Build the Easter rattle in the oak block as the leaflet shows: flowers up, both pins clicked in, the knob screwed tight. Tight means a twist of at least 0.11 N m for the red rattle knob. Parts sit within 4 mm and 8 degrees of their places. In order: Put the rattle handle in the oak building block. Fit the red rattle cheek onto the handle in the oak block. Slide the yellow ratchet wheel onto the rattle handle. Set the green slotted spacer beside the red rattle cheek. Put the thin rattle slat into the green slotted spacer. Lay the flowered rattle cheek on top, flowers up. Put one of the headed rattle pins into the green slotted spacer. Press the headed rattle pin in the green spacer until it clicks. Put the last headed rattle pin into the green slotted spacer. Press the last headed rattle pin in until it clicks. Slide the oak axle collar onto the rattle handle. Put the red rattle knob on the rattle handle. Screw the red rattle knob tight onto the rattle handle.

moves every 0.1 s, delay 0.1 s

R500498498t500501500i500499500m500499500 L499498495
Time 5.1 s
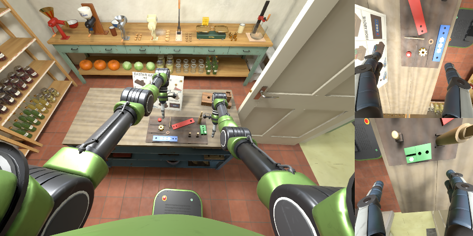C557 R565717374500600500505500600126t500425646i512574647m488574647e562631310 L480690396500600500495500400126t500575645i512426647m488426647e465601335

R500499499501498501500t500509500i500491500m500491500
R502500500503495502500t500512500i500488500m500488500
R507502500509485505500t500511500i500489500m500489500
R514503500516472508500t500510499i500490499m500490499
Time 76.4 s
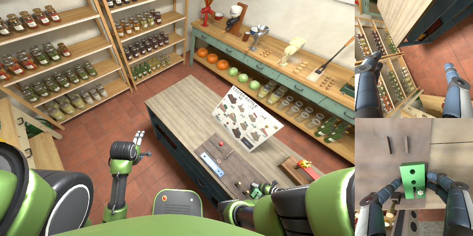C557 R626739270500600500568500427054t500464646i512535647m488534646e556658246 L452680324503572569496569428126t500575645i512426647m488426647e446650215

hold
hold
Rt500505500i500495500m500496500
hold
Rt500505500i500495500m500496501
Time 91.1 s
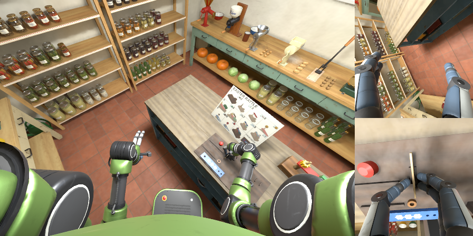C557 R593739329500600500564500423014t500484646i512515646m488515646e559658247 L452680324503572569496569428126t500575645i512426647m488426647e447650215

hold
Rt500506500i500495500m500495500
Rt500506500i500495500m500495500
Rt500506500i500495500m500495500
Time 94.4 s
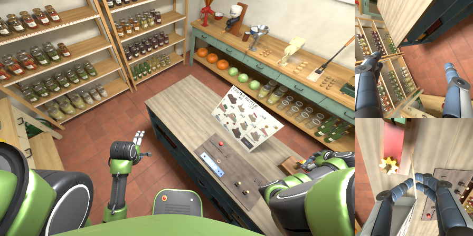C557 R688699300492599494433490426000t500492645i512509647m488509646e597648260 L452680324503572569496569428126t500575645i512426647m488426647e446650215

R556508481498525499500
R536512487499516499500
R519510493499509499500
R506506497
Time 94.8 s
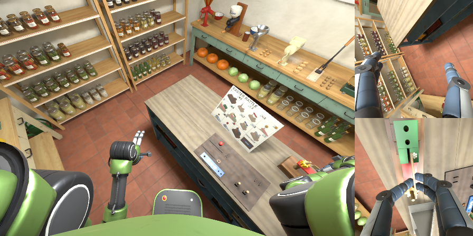C557 R705701295490599495416489446000t500492645i512509647m488509646e613638263 L452680324503572569496570428126t500575645i512426647m488426647e446650215

R501502499
hold
R499499500500500499500
hold
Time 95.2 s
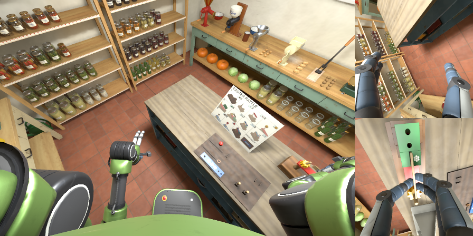C557 R707703294490599494415489448000t500492645i512509647m488509646e615637263 L452680324503572569496569428126t500575645i512426647m488426647e446650215

hold
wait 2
Rt500507497i500492496m500494498
R498499499
hold
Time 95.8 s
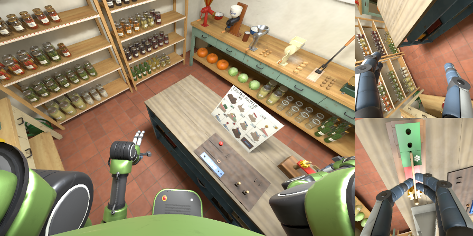C557 R707703294491599494415489448000t500492645i512509646m488509646e614637263 L452680324503572569496569428126t500575645i512426647m488426647e446650215

R498499499
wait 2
R499500499500501501500
R499502499499502501500
R499504499499502502500
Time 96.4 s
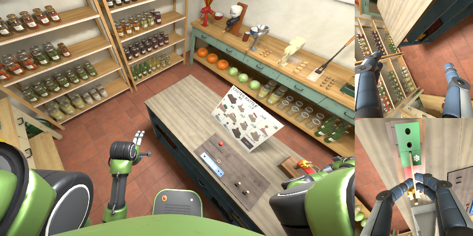C557 R706703294491599494415489448000t500492645i512508646m488509646e614637263 L452680324503572569496569428126t500575645i512426647m488426647e446650215

R500504499499502502500
hold
hold
hold
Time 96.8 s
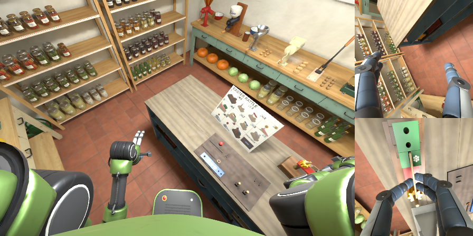C557 R706704294488599494414487450000t500492645i512508646m488509646e616636264 L452680324503572569496569428126t500575645i512426647m488426647e446650215

hold
R498499499
hold
hold
R499499499
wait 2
R499499499
R499500498500501500500
R499501498
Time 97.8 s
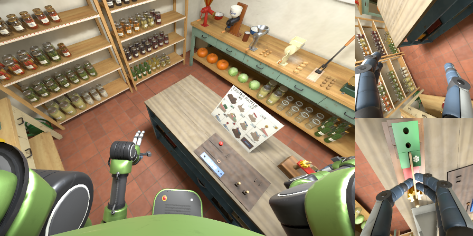C557 R706705294488599493414487451000t500492645i512508646m488509646e616636264 L452680324503572569496569428126t500575645i512426647m488426647e446650215

R499502498
R499502499i500493497m500493497
R499502499
R498502499
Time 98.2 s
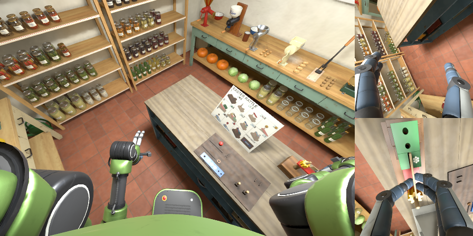C557 R706705294488599494414486451000t500492645i512508646m488509646e616636264 L452680324503572569496569428126t500575645i512426647m488426647e446650215

R498504499
R498506499
R499507499
R500507499
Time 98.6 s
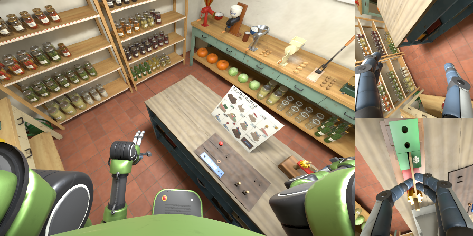C557 R706707294488599493414486451000t500492645i512508646m488509646e616635264 L452680324503572569496569428126t500575645i512426647m488426647e446650215

R499506499
R499506499
R499506500
R499506500
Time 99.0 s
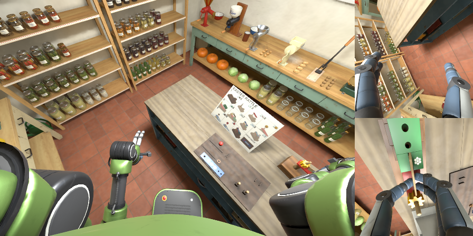C557 R706710294488599493414486451000t500492645i512508646m488509646e617635264 L452680324503572569496569428126t500575645i512426647m488426647e446650215

R499499499
R499497499
hold
hold
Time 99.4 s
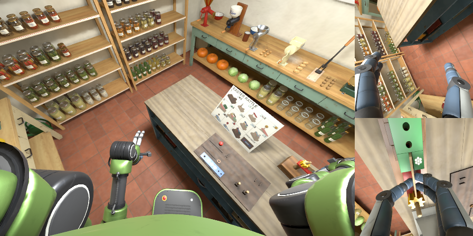C557 R706710294488599494414486451000t500492645i512508646m488509646e617635264 L452680324503572569496569428126t500575645i512426647m488426647e446650215

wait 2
R498498499
R498494500
R498489500500501499500
R498484500
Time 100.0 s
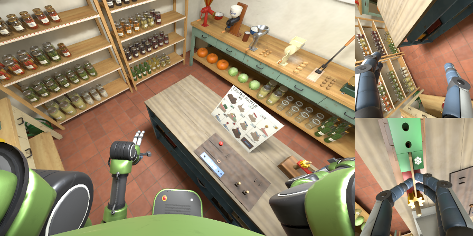C557 R706710294488599493414486451000t500492645i512508646m488509646e617635264 L452680324503572569496569428126t500575645i512426647m488426647e446650215

R497483500500501499500
R497487500
hold
hold
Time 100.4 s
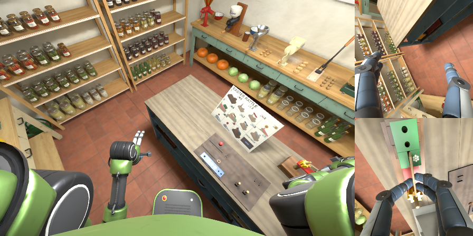C557 R706705294489599494413487452000t500492645i512508646m488509646e615637264 L452680324503572569496569428126t500575645i512426647m488426647e446650215

hold
hold
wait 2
R499498499502500497500
R499498500503500495500
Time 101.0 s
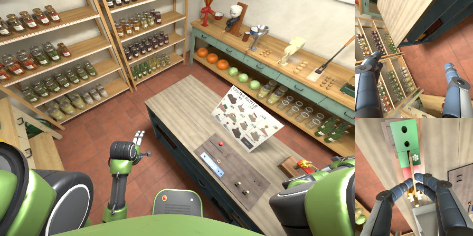C557 R706704294489599494413487452000t500492645i512508646m488509646e615637264 L452680324503572569496569428126t500575645i512426647m488426647e446650215

R498499500504500493500
R497499500504500494500
R498499499503500495500
R498499499
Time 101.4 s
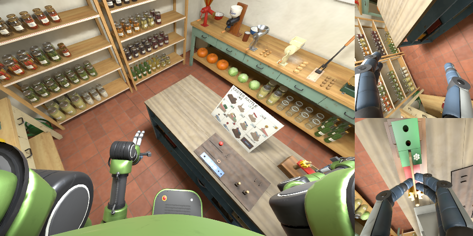C557 R706704295495600497413494452000t500492645i512508646m488509646e611640262 L452680324503572569496569428126t500575645i512426647m488426647e446650215

hold
hold
hold
hold
hold
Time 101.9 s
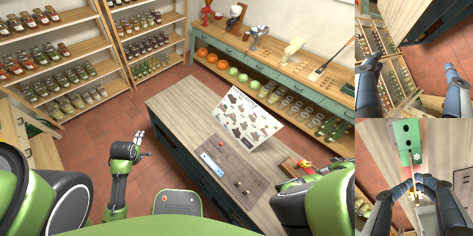C557 R706704295497600499412497452000t500492645i512508646m488509646e609641262 L452680324503572569496569428126t500575645i512426647m488426647e446650215

hold
R498500500
R498501500
R498502500
R499502500
R499502500
R499503499
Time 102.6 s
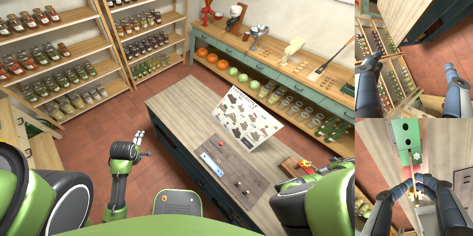C557 R705705295497600499412497452000t500492645i512508646m488509646e609641262 L452680324503572569496569428126t500575645i512426647m488426647e446650215

R499504499
R498506499
R499506500
R499506500
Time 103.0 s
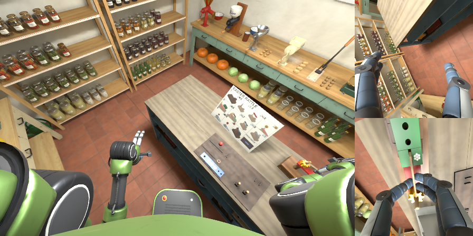C557 R706707295497600499412497452000t500492645i512508646m488509646e610641262 L452680324503572569496569428126t500575645i512426647m488426647e446650215

R499506500
R499507499
R498507499
R499497500
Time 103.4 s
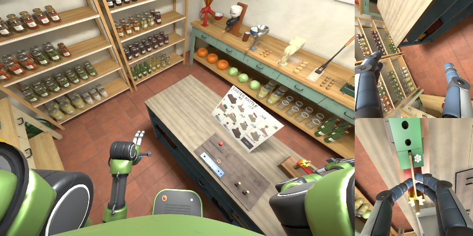C557 R706709295497600499412497452000t500492645i512508646m488509646e610640262 L452680324503572569496569428126t500575645i512426647m488426647e446650215

hold
R499494500
hold
hold
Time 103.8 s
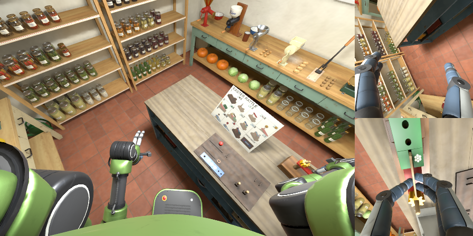C557 R706709295497600499412497452000t500492645i512508646m488509646e610640262 L452680324503572569496569428126t500575645i512426647m488426647e446650215

hold
R499497499500500499500
R498495499501500498500
R498492499502500496500
R498491499503500494500
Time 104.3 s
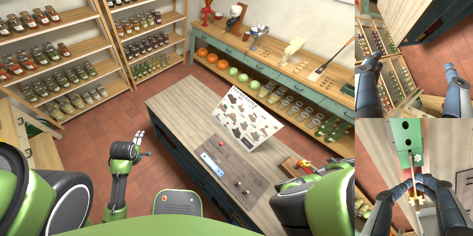C557 R705708295499600499412498452000t500492645i512508646m488509646e609641262 L452680324503572569496569428126t500575645i512426647m488426647e446650215

R498491499504500492500
R498491499505499491500
R498492498505499492500
R499493498504499493500
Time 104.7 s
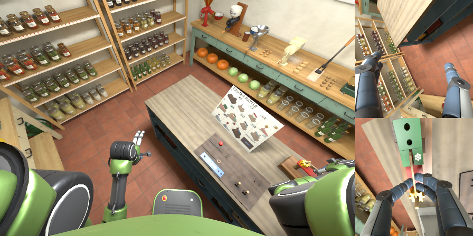C557 R705705295507600504413508452000t500492645i512508646m488509646e604644260 L452680324503572569496569428126t500575645i512426647m488426647e446650215

Ri500494498m500493497
hold
R499498500
hold
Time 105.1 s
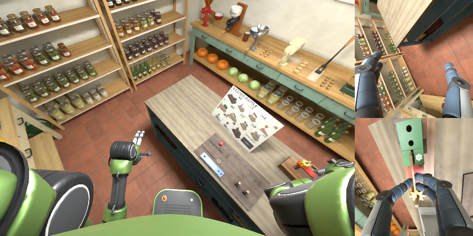C557 R706704295512599506414513451000t500492645i512509646m488509646e601646258 L452680324503572569496569428126t500575645i512426647m488426647e446650215

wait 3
R499500499501500499500
R499501499502499497500
R499502499
R499502499501499497500
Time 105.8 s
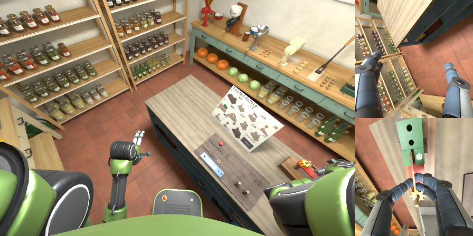C557 R706704295513599507414515451000t500492645i512509646m488509646e600647258 L452680324503572569496569428126t500575645i512426647m488426647e446650215

R499502499
R498503499
R498503499
R498504499
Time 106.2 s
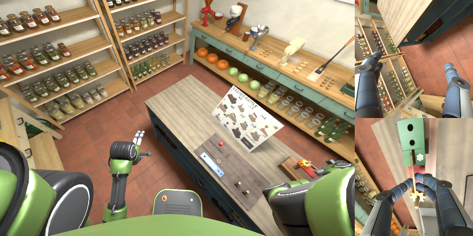C557 R706705295515599508415517451000t500492645i512509646m488509646e599647258 L452680324503572569496569428126t500575645i512426647m488426647e446650215

R499505499
R499506499
R500506499
R499507499
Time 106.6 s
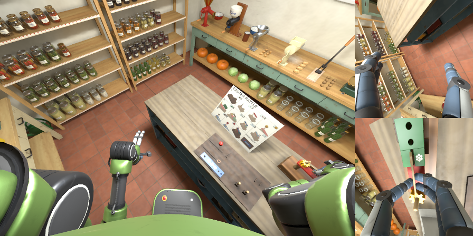C557 R706707295515599508415517451000t500492645i512508646m488509646e599647258 L452680324503572569496569428126t500575645i512426647m488426647e446650215

R499508499
R499498499
R499496500
hold
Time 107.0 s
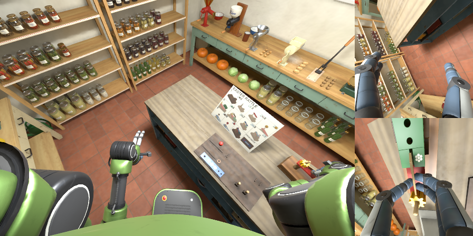C557 R706709295515599508415517451000t500492645i512508646m488509646e600647258 L452680324503572569496569428126t500575645i512426647m488426647e446650215

hold
hold
hold
R498496499
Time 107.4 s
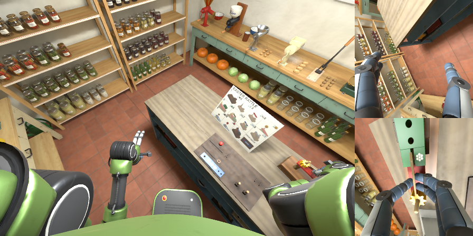C557 R706708295515599508415517451000t500492645i512509646m488509646e600647258 L452680324503572569496569428126t500575645i512426647m488426647e446650215

R498493499500501500500
R498489500500502500500
R498488500501503500500
R499490500501502499500
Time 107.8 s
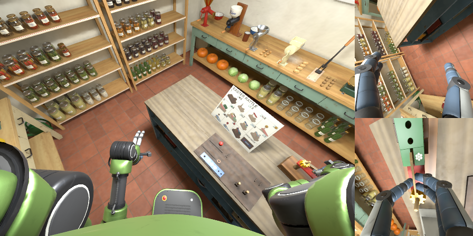C557 R705706295515599508414517451000t500492645i512509646m488509646e599647258 L452680324503572569496569428126t500575645i512426647m488426647e446650215

hold
R499497500
hold
hold
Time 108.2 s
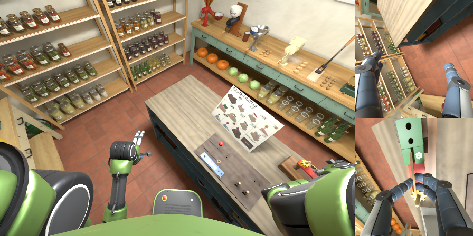C557 R705704295516598508414518453000t500492645i512509646m488509646e599648258 L452680324503572569496569428126t500575645i512426647m488426647e446650215

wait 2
R499499499500500499500
R498500500501500497500
R498501500502500496500
R498502500
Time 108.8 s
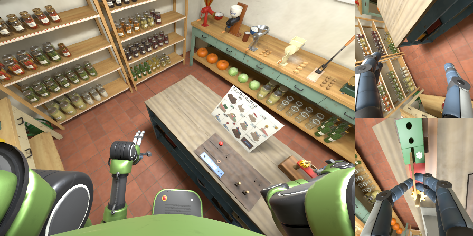C557 R705704296518598509414520453000t500492645i512509646m488509646e598648258 L452680324503572569496569428126t500575645i512426647m488426647e446650215

R498503500
Ri500493497
R499503499
R499504499
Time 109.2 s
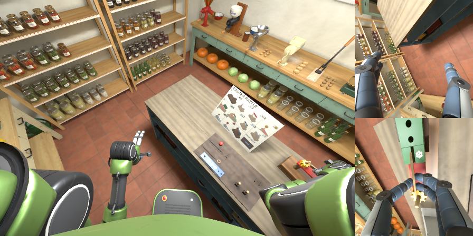C557 R705706296519598510414522453000t500492645i512509646m488509646e597649257 L452680324503572569496569428126t500575645i512426647m488426647e446650215

R499505499
R499506499
R499506500
R498507500
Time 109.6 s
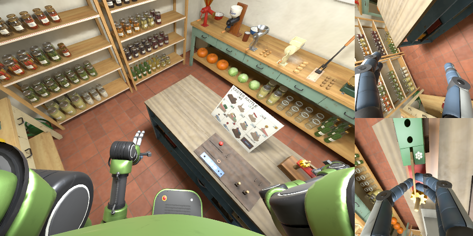C557 R705707296519598510414522453000t500492645i512509646m488508646e597649257 L452680324503572569496569428126t500575645i512426647m488426647e446650215

R498507500
R498507500
R499498500
R498497500
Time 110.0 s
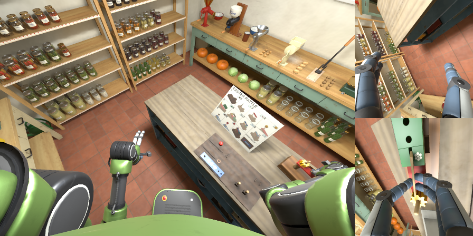C557 R706709296520598510414522453000t500492645i512508646m488508645e597648258 L452680324503572569496570428126t500575645i512426647m488426647e446650215

hold
hold
hold
hold
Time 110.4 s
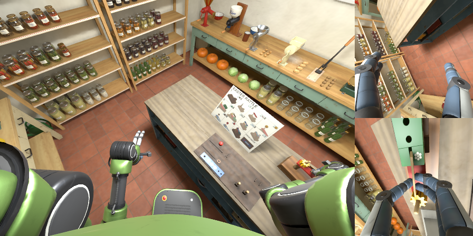C557 R705709296519598510414522453000t500492645i512508646m488508645e597648257 L452680324503572569496569428126t500575645i512426647m488426647e446650215

R498495500500499500500
R498491500500498500500t500507497m500495498
R498487500500497500500
R498486500499496501500
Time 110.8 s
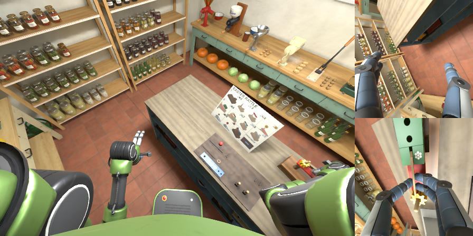C557 R705707296519598510415522452000t500492645i512508646m488508646e597649257 L452680324503572569496570428126t500575645i512426647m488426647e446650215

R499489499
hold
hold
hold
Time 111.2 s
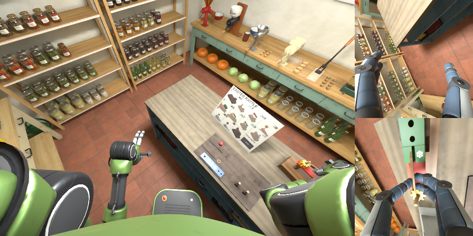C557 R705704296518598510416521449000t500492645i512508646m488508646e597648257 L452680324503572569496569428126t500575645i512426647m488426647e446650215

hold
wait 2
R498499500501501498500
R498499500502501497500
R498499500503501495500
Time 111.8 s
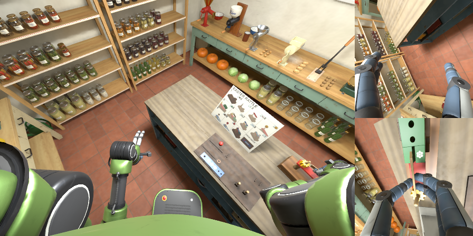C557 R705704296518598510416521450000t500492645i512508646m488508646e597648257 L452680324503572569496569428126t500575645i512426647m488426647e446650215

R498498500503501495500
R499499499502501496500
hold
hold
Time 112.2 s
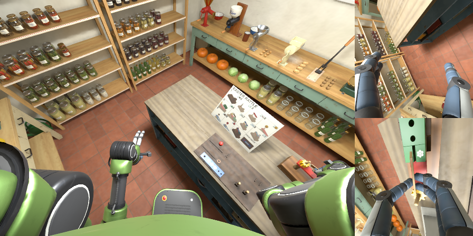C557 R705704296523596513417526451000t500492645i512508646m488508646e594650256 L452680324503572569496569428126t500575645i512426647m488426647e446650215

R499499500
Ri500492496
hold
hold
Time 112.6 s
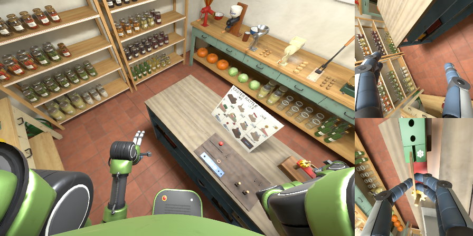C557 R705704296524596513417527452000t500492645i512508646m488509646e594650256 L452680324503572569496569428126t500575645i512426647m488426647e446650215

R498499499501500499500
R498500499502500498500
R499501499502500497500
R499501500502500497500
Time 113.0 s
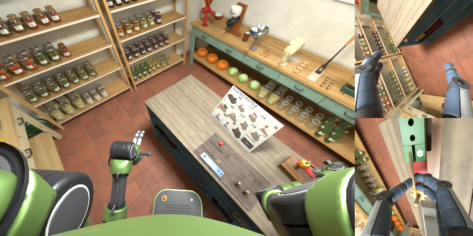C557 R705705296525596514417529452000t500492645i512508646m488509646e593650256 L452680324503572569496569428126t500575645i512426647m488426647e446650215

R499501500
R499502500
R499502499
R499503499
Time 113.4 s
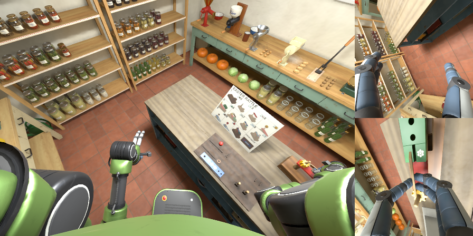C557 R705705296527595515418531452000t500492645i512508646m488509646e593651256 L452680324503572569496569428126t500575645i512426647m488426647e446650215

R498505499
R498506499
R498507500
R498507500
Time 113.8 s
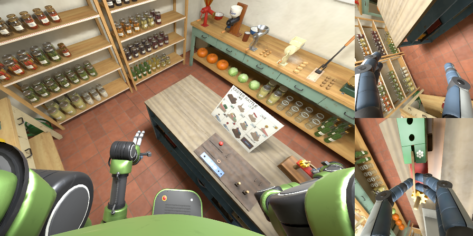C557 R705707296527595515418531453000t500492645i512509646m488508645e593651256 L452680324503572569496570428126t500575645i512426647m488426647e446650215

R499507500m500496499
R499498500
R498497500
hold
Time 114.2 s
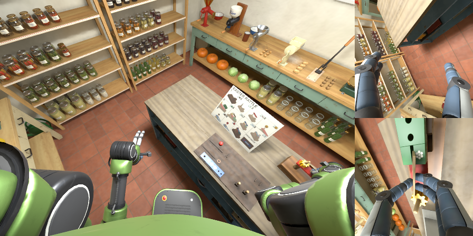C557 R705708296527595515418531453000t500491645i512509646m488508646e593650256 L452680324503572569496570428126t500575645i512426647m488426647e446650215

hold
hold
hold
R498497500500500499500
R498495500500500498500
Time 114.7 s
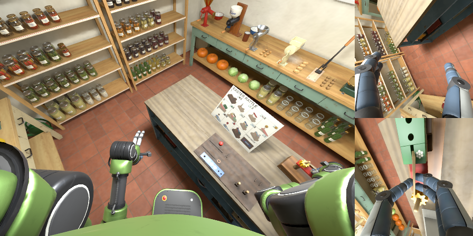C557 R705708296527595515418531453000t500491645i512509646m488508646e593651256 L452680324503572569496570428126t500575645i512426647m488426647e446650215

R498494500499500494500
R498493500498500491500
R498494500498500489500
R498494501498500487500
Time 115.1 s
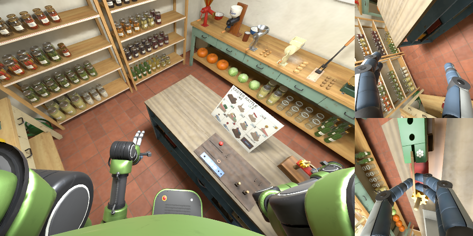C557 R704707296532594514419535452000t500491645i512508646m488508646e590651255 L452680324503572569496569428126t500575645i512426647m488426647e446650215

R498495500498500487500
R498495500497500487500
R498496500498500489500
R499497500498500491500t500508497i500493498
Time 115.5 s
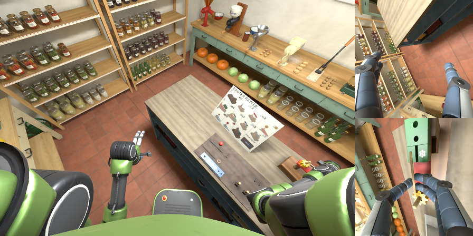C557 R705705297545589512425544451000t500491645i512508646m488508646e585653255 L452680324503572569496569428126t500575645i512426647m488426647e446650215

R499498500499500494500
hold
hold
hold
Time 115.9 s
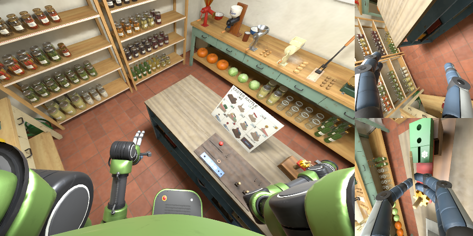C557 R705704297552585510429549450000t500492645i512508646m488508646e583654254 L452680324503572569496569428126t500575645i512426647m488426647e446650215

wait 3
R499499499501499499500
R499499498501499497500
R498500497503498495500
R498500497504498493500
